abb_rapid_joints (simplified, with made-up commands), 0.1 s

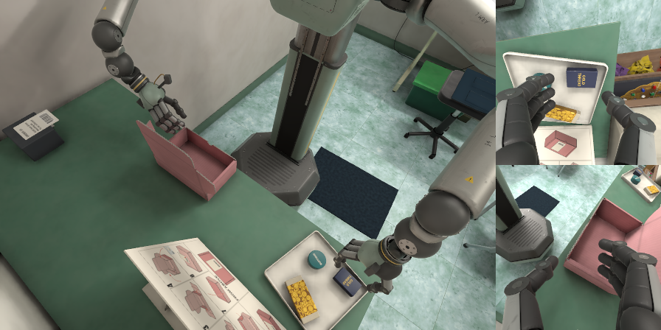R joints 66 49 -86 81 -61 33 80, 504 -164 891, -20 71 -67, 79 53 32, 61, tips 0 -40 145, 23 38 146, 0 38 146, -23 38 147. L joints 93 63 -123 75 -54 9 2, 548 531 866, 13 -3 -99, 21 98 0, 71, tips 0 45 145, 23 -44 147, 0 -44 146, -23 -44 146. Torso joints 795. Base. Camera 867 364 1577, -46 -30 -84, -63 78 7
T_ROB_R: MoveAbsJ [66.1,48.6,-86.0,80.6,-61.2,33.2,80.4], v10, fine, tool0;
T_ROB_R: g_MoveTo 60.7;
T_ROB_R: Set_thumb [0.0,-40.3,145.1];
T_ROB_R: Set_index [23.0,38.3,146.3];
T_ROB_R: Set_middle [0.0,38.1,146.3];
T_ROB_R: Set_ring [-23.0,37.9,146.8];
T_ROB_L: MoveAbsJ [93.2,63.3,-122.7,74.7,-53.7,8.6,2.3], v10, fine, tool0;
T_ROB_L: g_MoveTo 71.4;
T_ROB_L: Set_thumb [0.0,45.4,144.6];
T_ROB_L: Set_index [23.0,-43.7,146.6];
T_ROB_L: Set_middle [0.0,-43.6,146.4];
T_ROB_L: Set_ring [-23.0,-43.7,146.2];
Set_torso [795.5];
Set_base [0.0,0.0,0.0];

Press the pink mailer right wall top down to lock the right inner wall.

T_ROB_R: MoveAbsJ [54.2,51.9,-76.6,80.0,-52.9,40.5,92.6], v500, fine, tool0;
T_ROB_R: Set_thumb [0.0,-39.9,145.1];
T_ROB_R: Set_index [23.0,37.7,145.9];
T_ROB_R: Set_middle [0.0,37.8,146.0];
T_ROB_R: Set_ring [-23.0,38.4,146.1];
T_ROB_L: MoveAbsJ [93.1,63.2,-122.7,74.7,-53.7,8.6,2.3], v10, fine, tool0;
T_ROB_L: g_MoveTo 72.1;
T_ROB_L: Set_thumb [0.0,45.9,144.6];
T_ROB_L: Set_index [23.0,-44.1,146.6];
T_ROB_L: Set_middle [0.0,-44.0,146.4];
T_ROB_L: Set_ring [-23.0,-44.1,146.3];
Set_base [0.0,0.1,0.0];
